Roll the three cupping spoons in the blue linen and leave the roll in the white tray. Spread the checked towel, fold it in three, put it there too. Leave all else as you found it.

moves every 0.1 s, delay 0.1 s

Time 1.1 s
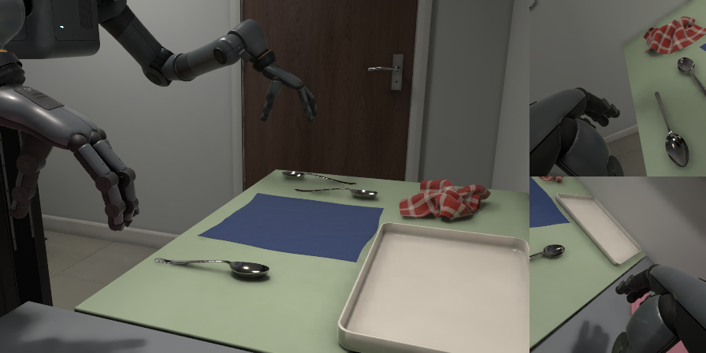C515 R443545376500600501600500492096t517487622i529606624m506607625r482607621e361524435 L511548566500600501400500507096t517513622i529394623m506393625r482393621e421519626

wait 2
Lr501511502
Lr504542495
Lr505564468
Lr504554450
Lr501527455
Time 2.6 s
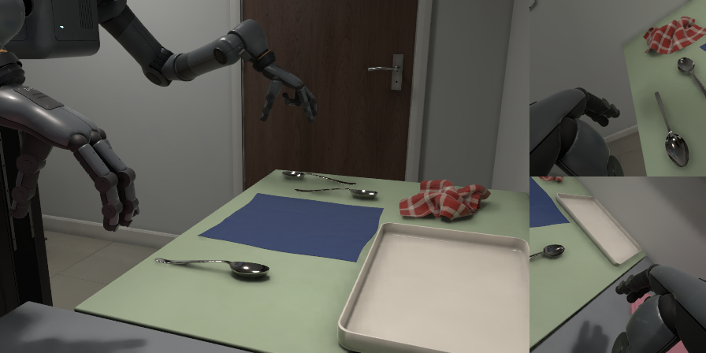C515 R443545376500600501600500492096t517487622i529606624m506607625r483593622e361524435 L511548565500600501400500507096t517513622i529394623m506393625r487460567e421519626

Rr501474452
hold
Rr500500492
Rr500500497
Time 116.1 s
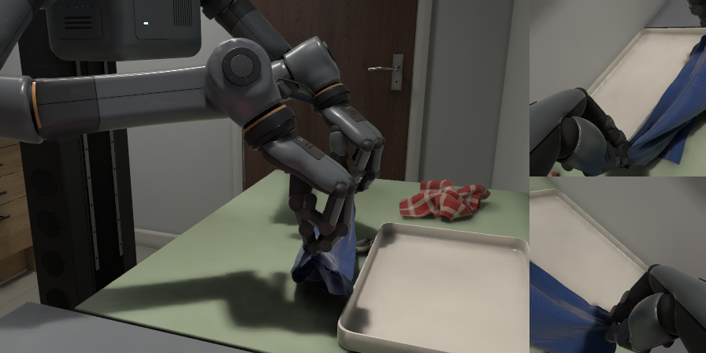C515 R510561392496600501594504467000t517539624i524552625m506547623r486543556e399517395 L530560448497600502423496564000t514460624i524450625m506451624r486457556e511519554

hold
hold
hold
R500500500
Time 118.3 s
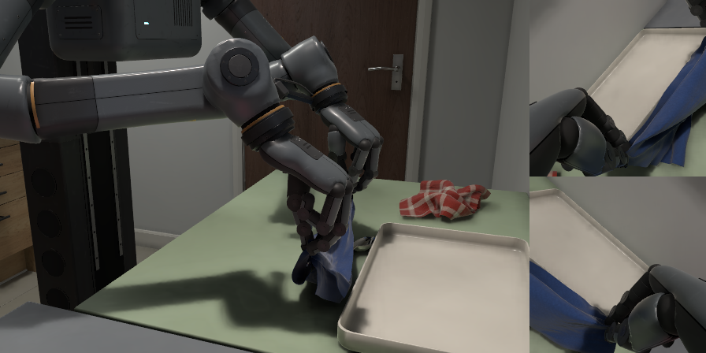C515 R510561392495600501594505467000t517539624i524552625m506547623r486543556e399517395 L531560448497600502423496564000t514460624i524450625m506451624r486457556e511519554

R485503509502500505500 L491500505
R481505512502500506500 L487500508
R479507512502500507500 L485500509
R482510510503500508500 L485501509
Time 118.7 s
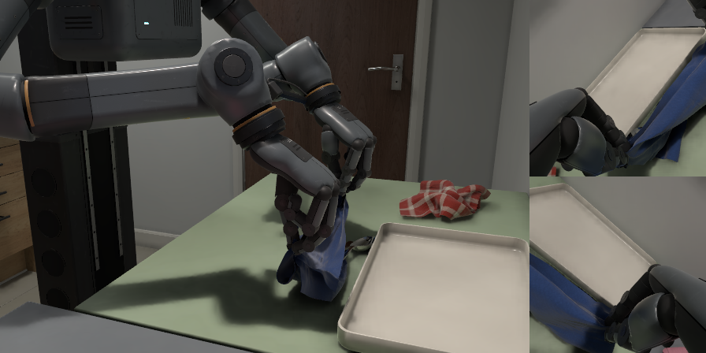C515 R505562396490599503594511467000t517539624i524552625m506547623r486543556e397517395 L527560450497600502423496564000t514460624i524451625m506451624r486457556e510520556

R485514509503500508500 L486502508
R489518506503500507500 L486503508500499501500
R494520504503500506500 L486504508e496502507
R499519502502500505500 L486505507500499500500
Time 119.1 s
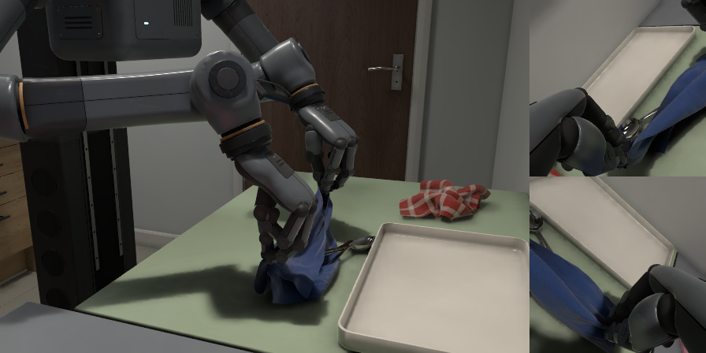C515 R497569400478597508592524468000t517539624i524552625m506547623r486543556e396517396 L520561454496600501422496563000t514460624i524451625m506451624r486457556e507522560

R501519500 L488506506501498500500
R502518499500500502500 L490506505501498500500
R503516499 L492504503500499500500
R502509499 L496503502
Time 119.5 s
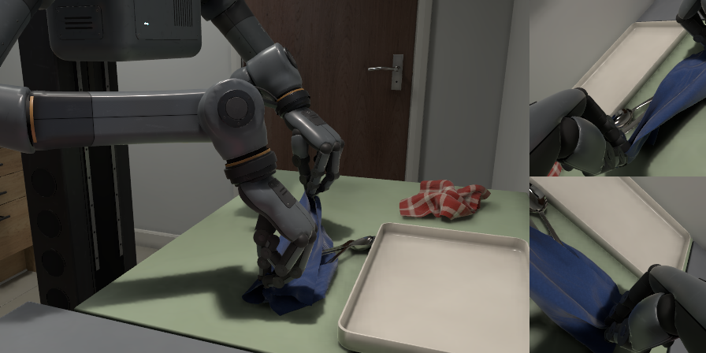C515 R497577400473596510590528468000t517539624i524552625m506547623r486543556e398519397 L515563457496600502421496561000t513460624i524451625m506451624r486457556e504524561

hold
R500500500500500500500 L500500501
hold
hold
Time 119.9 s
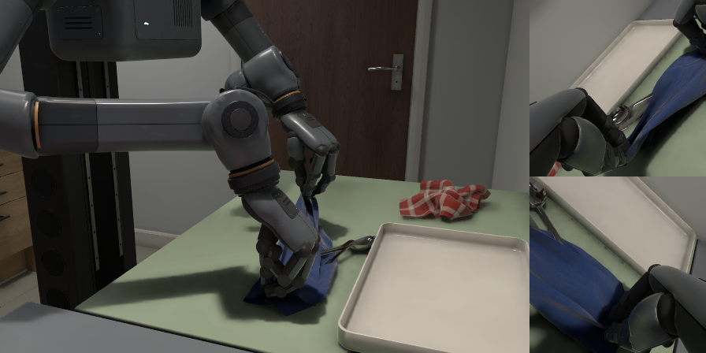C515 R498579400473596510590529468000t517539624i524552625m506547623r486543556e399519397 L514564457496600502421496561000t513460624i524451625m506451624r486457556e504524562

hold
hold
Rt505534482i498481491m500489492r500500501
Rt502513493i500498498m500504498r500499505
Rt500489500i501514500m500517501
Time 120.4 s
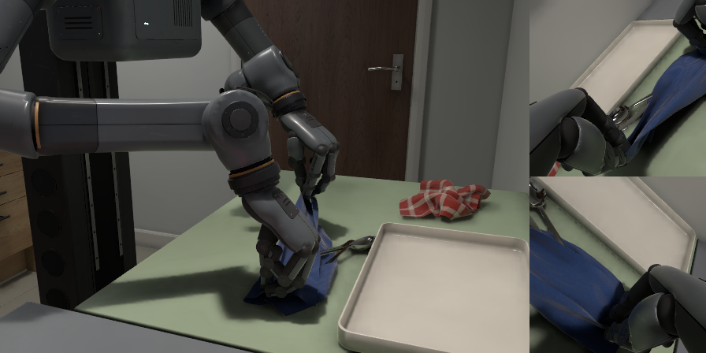C515 R498579400473596510590529468000t517539624i524553625m506548623r487542558e399519397 L514564457496600502421496561000t513460624i524451625m506451624r486457556e504524562

Rt499482500i502519499m500522501r500497507
Rt499478501i502520499m500524502r500498507
Rt499487500i501511499m500512501r500499505
Rt500496500i500504500
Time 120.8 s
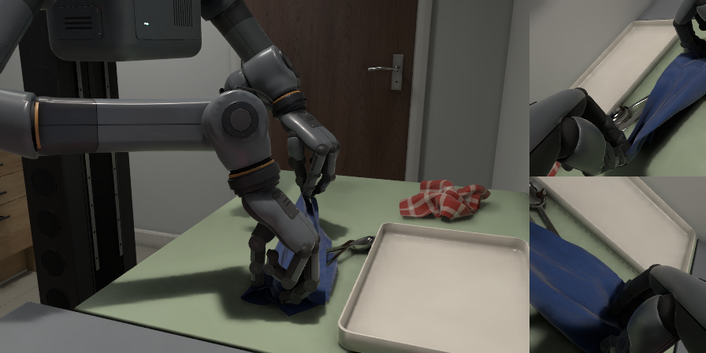C515 R498579400473596510590529468036t517521624i526573624m506573624r487540566e399519397 L514564457496600502421496561000t513460624i524451625m506451624r486457556e504524562

Rm500499500
R501494499500500499500
R501485497499500496500i500499500
R503475492498500494500
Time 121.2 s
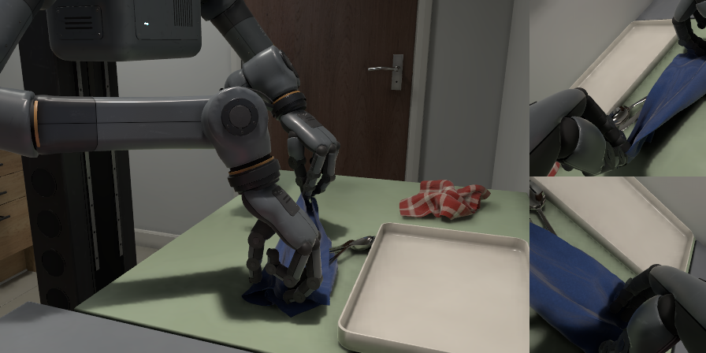C515 R498576399476597509591526468035t517521624i526573625m506573624r487540567e397519397 L515564457496600502421496561000t513460624i524451625m506451624r486457556e504524562

R506466487497500493500
R507467486497499493500
R505476489498499495500
R503486494
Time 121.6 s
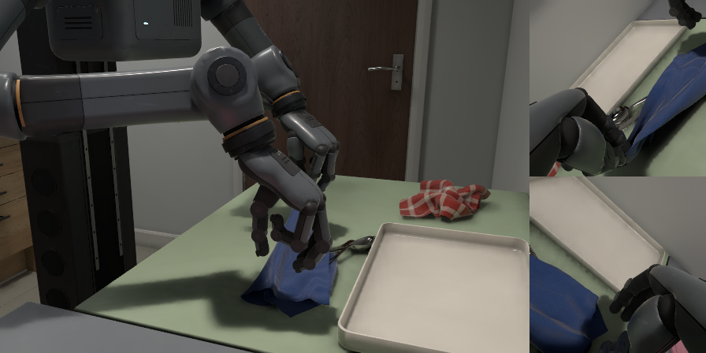C515 R501564394484599505593516468035t517521624i526572624m506573624r487540567e395516395 L514564457496600502421496561000t513460624i524451625m506451624r486457556e504524562

hold
hold
R500502501500500499500t500501500
R503507504500500498500t500502500
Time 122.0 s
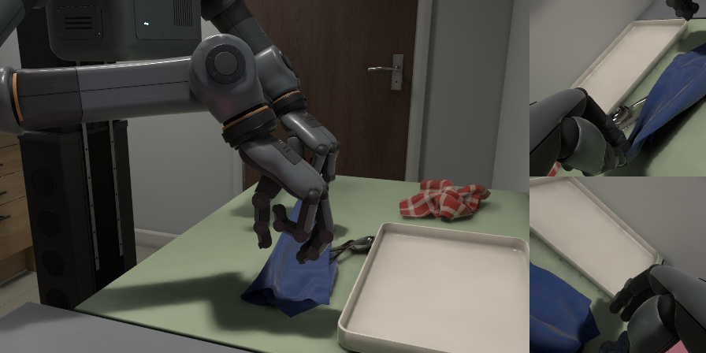C515 R501562393486599505593515468035t517521624i526572624m506573624r487540567e395515394 L514564457496600502421496561000t513460624i524451625m506451624r486457556e504524562

R506515510499499496500t501509498i500496499m500496499r500500499
R510524516498497494500t500503500i500498500m500498500r500500501
R512531521498496492500t500506499i500498500m500498500r500500499
R511529519498497492500t501513497i500494499m500494498r500500498
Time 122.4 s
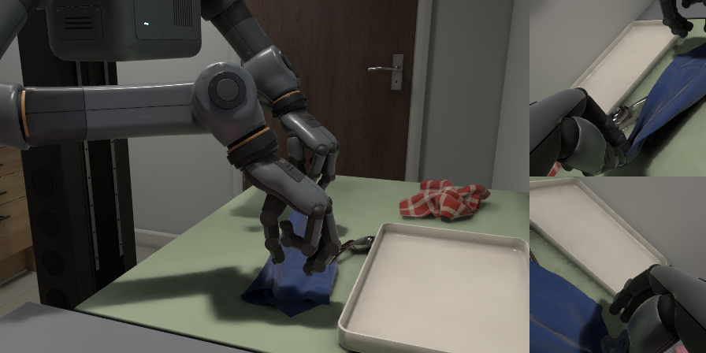C515 R505570398492600503595508470027t517526623i526570624m506570624r487540567e395518397 L514564457496600502421496561000t513460624i524451625m506451624r486457556e504524562

R508525515498497494500t500501500i500499500m500499500r500501500
R505519509t500495501r500500501
R502513503
R500506500500500499500
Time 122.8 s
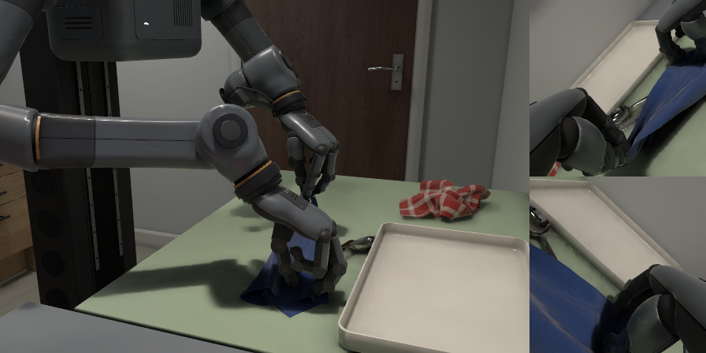C515 R508581403499600500596501473025t517527623i525568624m506569624r487540567e396524404 L514564457496600502421496561000t513460624i524451625m506451624r486457556e504524562

hold
R499501500t500498500
Rt499497500
hold
Rt499497501
hold
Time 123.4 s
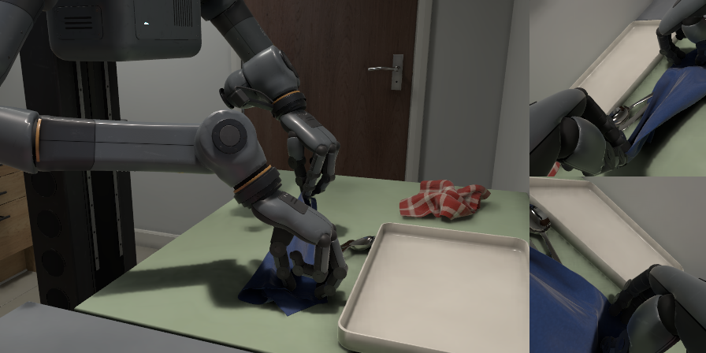C515 R508581403500600500596500473027t517526623i525568624m506569624r487540567e396524404 L514564457496600502421496561000t513460624i524451625m506451624r486457556e504524562

R499502500t500497501i500501501
R499503500
hold
Rt500496500i500502500
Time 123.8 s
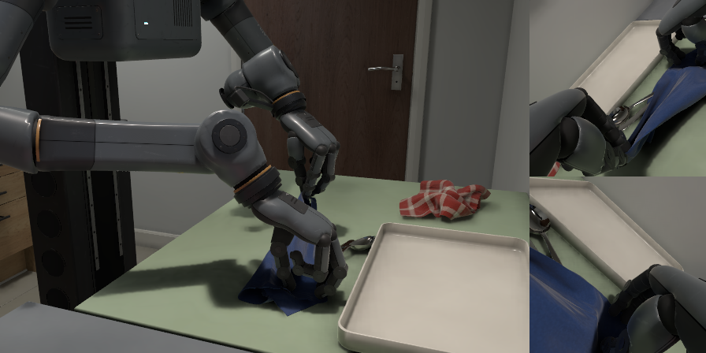C515 R508581403500600500596500473027t517525624i525568625m506569624r487540567e396524404 L514564457496600502421496561000t513460624i524451625m506451624r486457556e504524562

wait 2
Rt500496501
hold
R499503499500500501500
Ri500503501
hold
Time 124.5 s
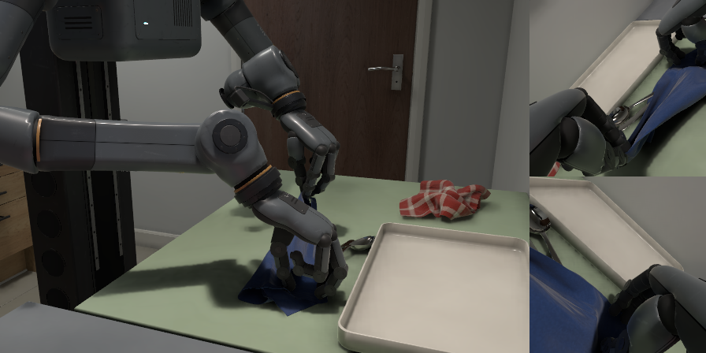C515 R508581403500600500596501474028t517525624i525568625m506569624r487540567e396524404 L514564457496600502421496561000t513460624i524451625m506451624r486457556e504524562

R499503500
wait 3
R499503500501501501500
R499503500501501502500i500504500
Rt499495501
hold
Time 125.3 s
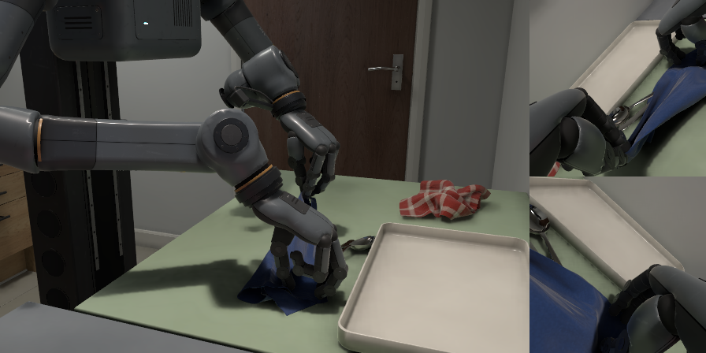C515 R508581403498600501596502473029t517524624i526569625m506569624r487540567e396524404 L514564457496600502421496561000t513460624i524451625m506451624r486457556e504524562

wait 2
Rt500505500i500497501m500496501
Rt500506500
Ri500496500m500495500
Rt500506500i499494500m500494500
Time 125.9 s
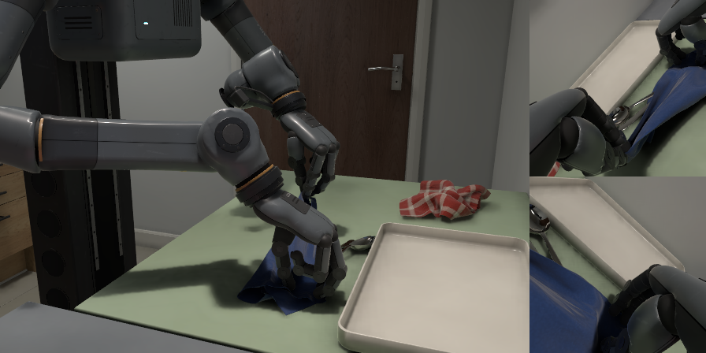C515 R508581403498600501596502473023t517528624i525567625m506566625r487540567e396524404 L514564457496600502421496561000t513460624i524451625m506451624r486457556e504524562

Rt500506500i499494500m500494500
Rt500506500i500495500m500495500
Rt500506500i499494500m500494500
Rt500507500i499494500m500494500
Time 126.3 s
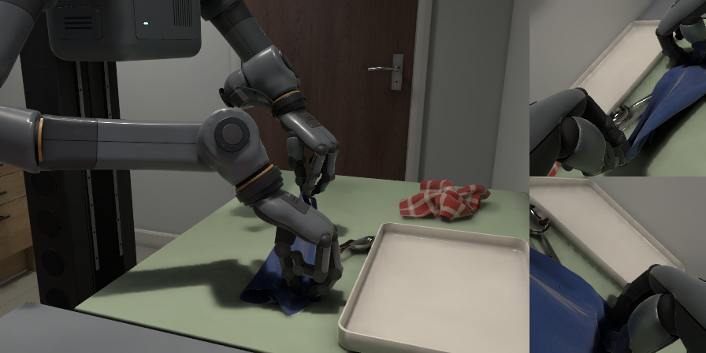C515 R508581403498600501596502473011t517533624i525561625m506560625r487540567e396524404 L514564457496600502421496561000t513460624i524451625m506451624r486457556e504524562

Rt500507500i499494500m500494500
Rt500508499i499493499m500494499
Rt500509499i499493499m500494499
R500503499i499494499m500494499
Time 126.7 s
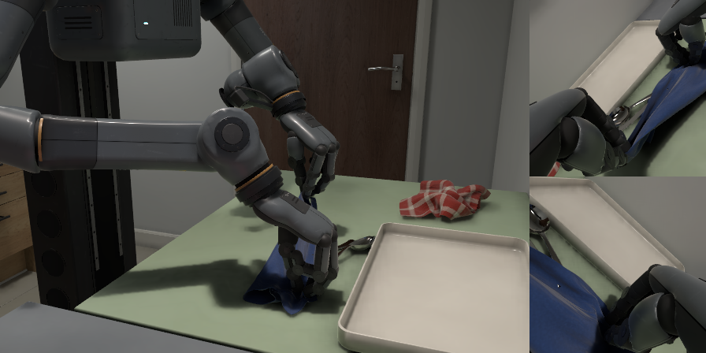C515 R508581403498600501596502473000t516538625i524554625m506553625r487540567e396524404 L514564457496600502421496561000t513460624i524451625m506451624r486457556e504524562

Rt501505499m500497500
Rt503520493i499491497m500492496r500500499
Rt505534485i499484493m500486492r500500497
Rt507543477i498478490m500481488
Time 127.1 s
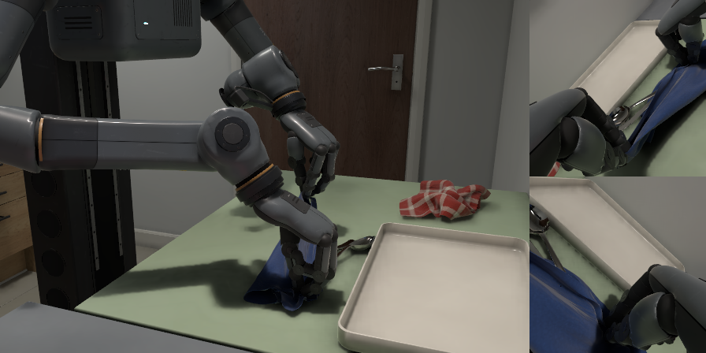C515 R508581403498600501596502473000t516540625i524552625m506550625r487540566e396524404 L514564457496600502421496561000t513460624i524451625m506451624r486457556e504524562

Rm500483489r500500497
Rr500500497
Rt507541477m500482488r500500497
Rt507542477r500500497
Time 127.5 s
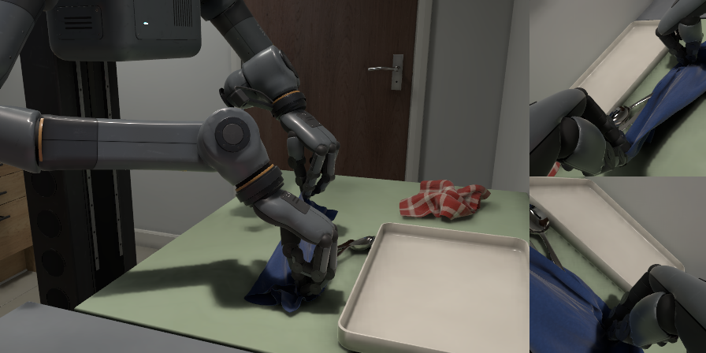C515 R508581403498600501596502473000t516542624i524550625m506550625r487540563e396524404 L514564457496600502421496561000t513460624i524451625m506451624r486457556e504524562

Rr500500497
hold
Rr500501497
R500499500
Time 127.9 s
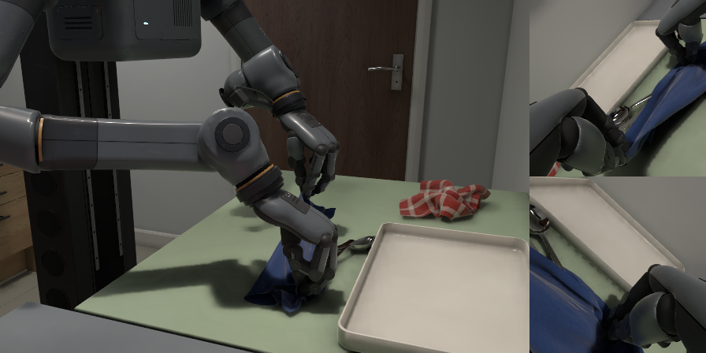C515 R508581403498600501596502473000t515542624i524550625m506550625r487540559e396524404 L514564457496600502421496561000t513460624i524451625m506451624r486457556e504524562

R498494499
R496488499500499500500t508541478m500481488r500501499
R495483499t508540478
R495479500499500499500r500501499
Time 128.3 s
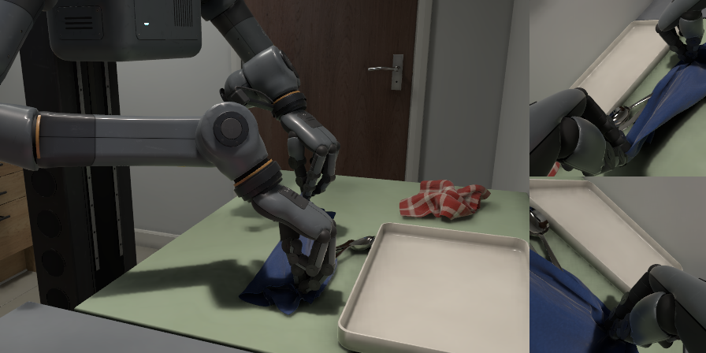C515 R507577403498600501596502474000t515543624i524549624m506551625r487542557e395522402 L515564457496600502421496561000t513460624i524451625m506451624r486457556e504524562

R494478500
R495478499r500501500
R496480499500499499500
R496484500
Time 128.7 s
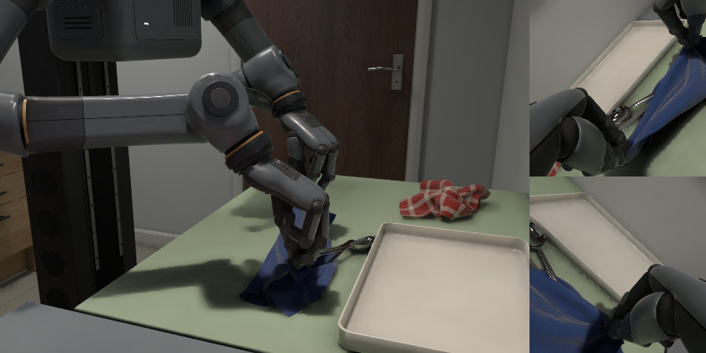C515 R505569403499600500596501473000t515543624i524549624m506551625r486543556e393520401 L514564457496600502421496561000t513460624i524451625m506451624r486457556e504524562

R497491500500500500500
hold
hold
hold
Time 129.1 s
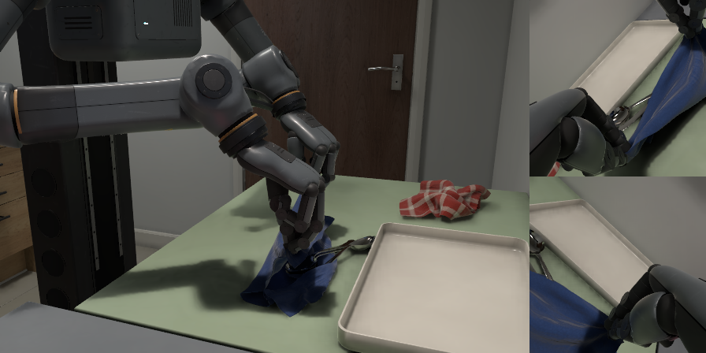C515 R504564403500600500597500474000t515543624i524549624m506551625r486543557e391519400 L514564457496600502421496561000t513460624i524451625m506451624r486457556e504524562

hold
hold
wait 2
R492496502 L496497502
R483492504500499500500 L491494503499500499500
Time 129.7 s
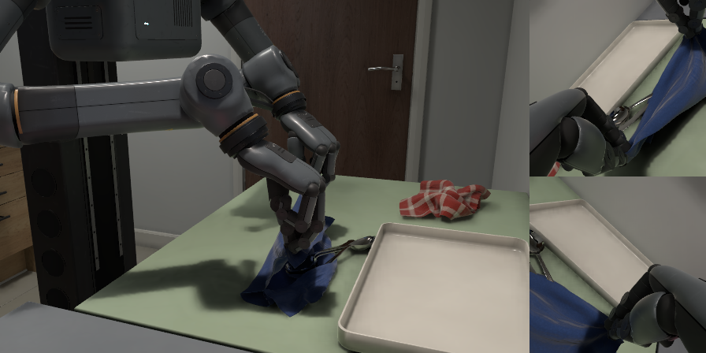C515 R504564403500600500597500474000t515543624i524549624m506551625r486543557e391519400 L514564457496600502421496561000t513460624i524451625m506451624r486457556e504524562

R476489505500498500500 L485491505499499498500
R473488506500498500500 L481491506500499498500
R472491506500498500500 L480494506500500498500
R473495506 L481497506499500498500
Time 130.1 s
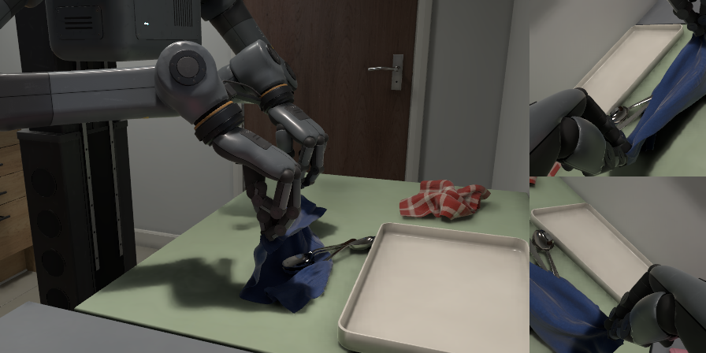C515 R493559405500600500597500476000t515543624i524549624m506551625r486543557e379512402 L508560459499600501420499560000t513460624i524451625m506451624r486457556e501525563

R474500506499498499500 L482501506499499498500
R474505507499498498500 L482504506499499498500
R474508507499499498500 L482506506499499498500e493503504
R476510507499499498500 L483508506500498498500e494503503
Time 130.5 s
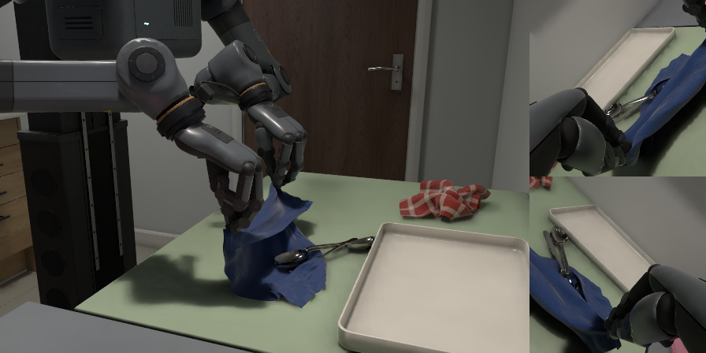C515 R483560408502600499598498479000t515543624i524549624m506551625r486543557e369507406 L501560462502600499420502560000t513460624i524451625m506451623r486457556e498527565

R480510506499498499500 L486508505
R483508505500499499500 L490506503499499499500
R490505503 L495503502
hold
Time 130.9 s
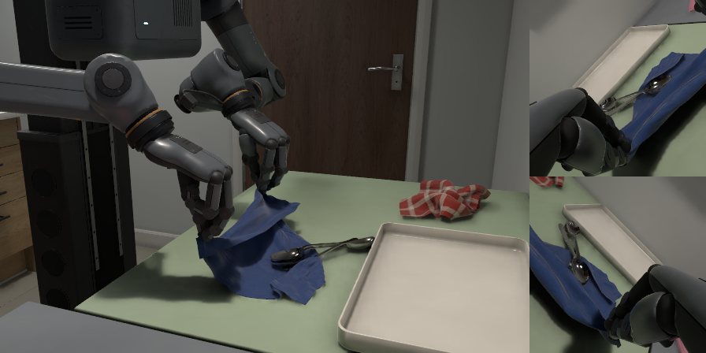C515 R474563410504600498598495480000t515543624i524549624m506551625r486543557e360502414 L495563464504600499419504558000t513460624i524451624m506451623r486457556e496528566

L500500500
hold
hold
hold
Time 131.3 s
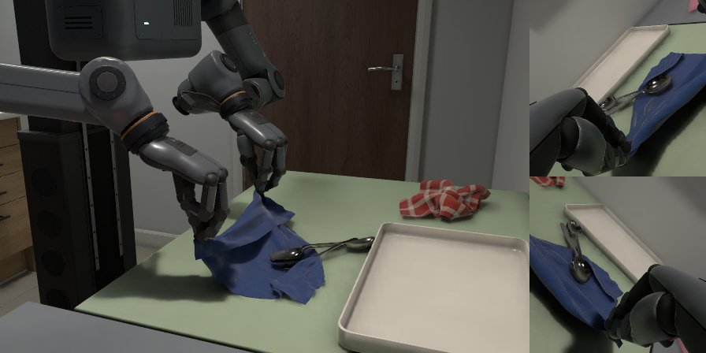C515 R473564411504600498598495480000t515543624i524549624m506551625r486543557e359502415 L494564464505600498419505558000t513460624i524451624m506451623r486457556e495528566

hold
hold
hold
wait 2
B495500500
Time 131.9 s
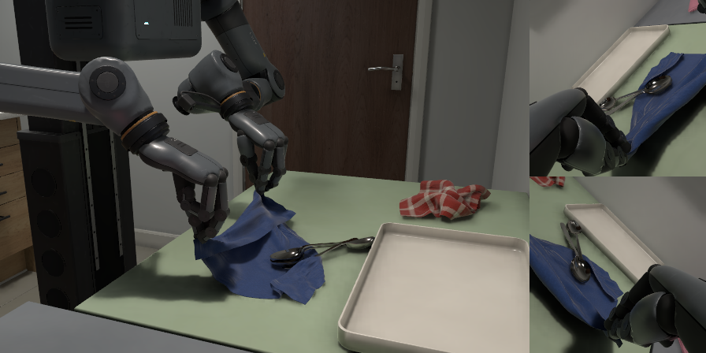C515 R473564411504600498598495480000t515543624i524549624m506551625r486543557e359502415 L494564464505600498419505558000t513460624i524451624m506451623r486457556e495528566

B482500500
B467500501
R495498502499499499500 B454500501
B447500501
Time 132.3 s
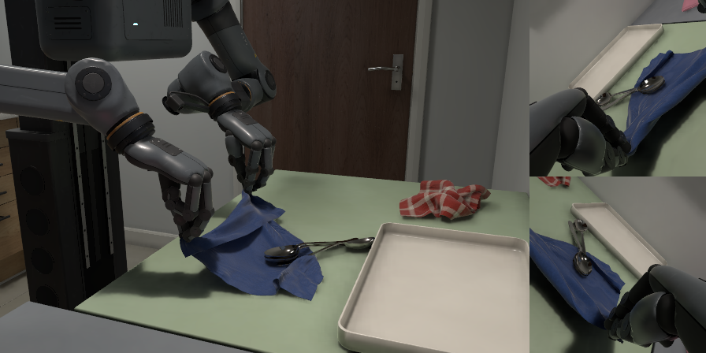C515 R462564415504600498598496481000t515543624i524549624m506551625r486543557e347502419 L483564469504600499418504558000t513460624i524451624m506451623r486457556e483528571

B445500500
B448500500
B457500501
R502500499 B470500501
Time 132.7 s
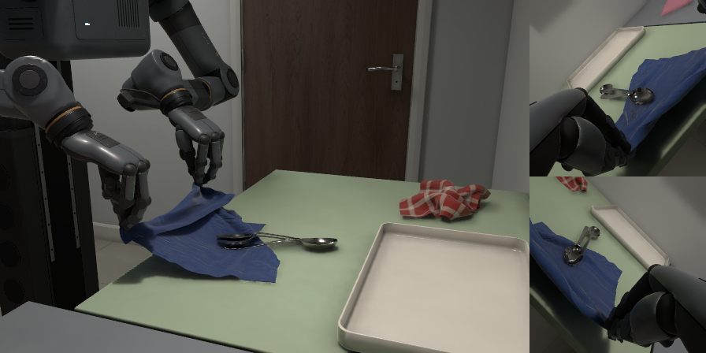C515 R440564424505600498598495482000t515543624i524549624m506551625r486543557e327502428 L461563478505600498418505558000t513460624i524451624m506451623r486457556e462528579

B485500500
hold
hold
hold
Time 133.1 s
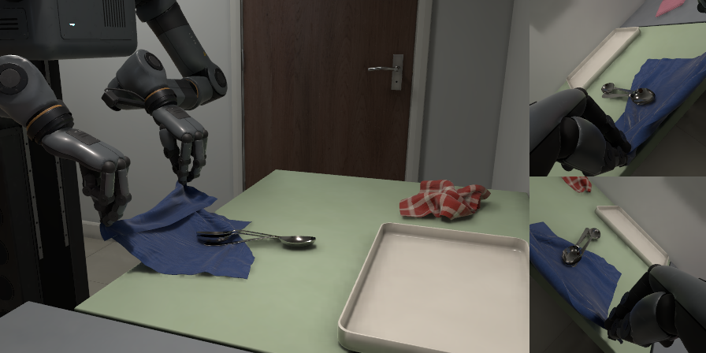C515 R437564425505600498598495481000t515543624i524549624m506551625r486543557e323502429 L458564479505600498418505558000t513460624i524451624m506451623r486457556e458528581

hold
hold
hold
hold
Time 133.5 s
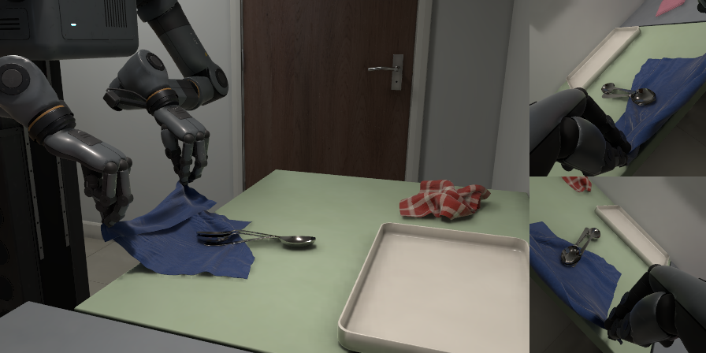C515 R437564425505600498598495481000t515543624i524549624m506551625r486543557e323502429 L458564479505600498418505558000t513460624i524452624m506451623r486457556e459528581

hold
hold
hold
hold
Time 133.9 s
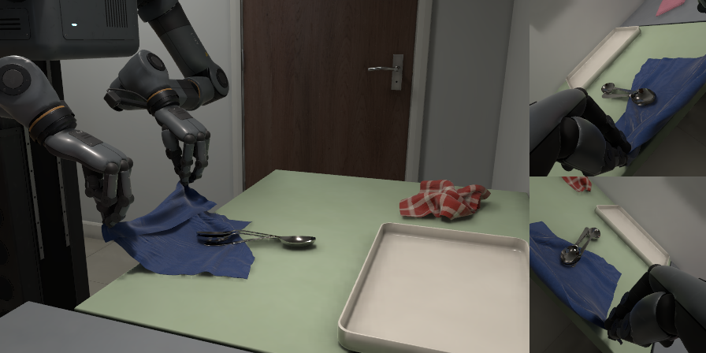C515 R437564425505600498598495481000t515543624i524549624m506551625r486543557e323502429 L458564479505600498418505558000t513460624i524452624m506451623r486457556e459528581

hold
hold
hold
hold
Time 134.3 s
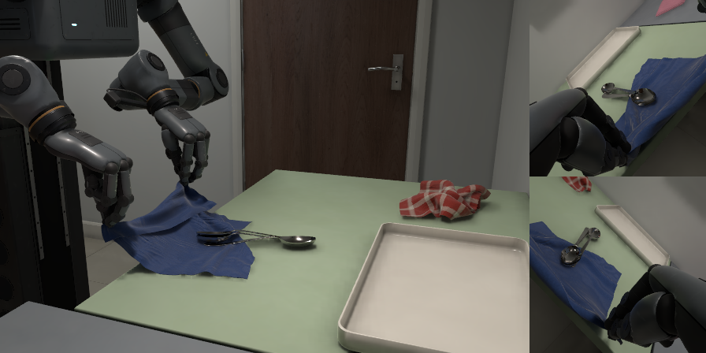C515 R437564425505600498598495481000t515543624i524549624m506551625r486543557e323502429 L458564479505600498418505558000t513460624i524452624m506451623r486457556e459528581

hold
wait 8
R504494495501500503500 L504495496501501502500
R508488491502500505500e518478457 L507490493502501504500
R510487490503500506500e529450434 L508489491502501505500
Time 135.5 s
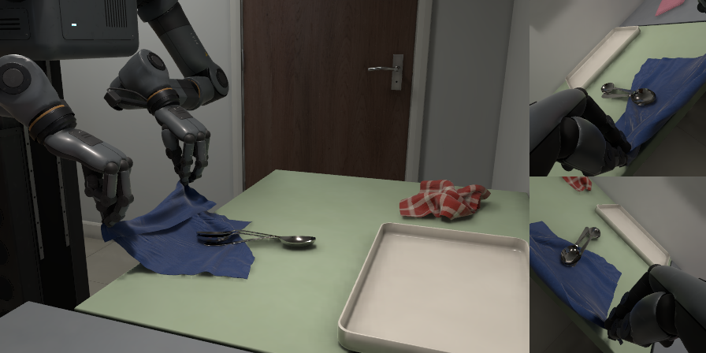C515 R438562424502600499598498481000t515543624i524549624m506551625r486543557e327498420 L459562478503600499419503558000t513460624i524452624m506451623r486457556e460528579

R510488490503500506500e537435435 L508489490502502505500
R510486490503501506500e540434450 L508488491502502505500
R509484491502501506500e539439465 L509486492502501505500
R509482492502500506500e534448479 L509484492501501505500
